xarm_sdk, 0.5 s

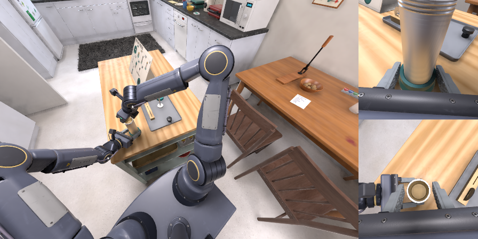R 512 -80 171, 48 22 -85, 43 -90 0, 52. L 511 -77 28, 39 -83 -41, -91 -42 -1, 65. Base. Camera 30 -47 680, 45 -38 -81, -64 -77 0
right.set_servo_cartesian([511.8, -80.0, 171.5, 179.8, -31.7, 25.3])
right.set_gripper_position(402)
left.set_servo_cartesian([511.0, -77.1, 28.0, -179.3, -66.0, -65.6])
left.set_gripper_position(501)
base.move(0.0, 0.0, 0.0)

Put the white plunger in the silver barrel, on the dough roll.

right.set_servo_cartesian([539.3, -177.1, 178.4, 180.1, -31.0, 14.7])
right.set_gripper_position(385)
left.set_servo_cartesian([510.9, -77.0, 28.4, -179.4, -66.1, -65.4])
left.set_gripper_position(427)
base.move(-0.1, 0.0, 0.0)
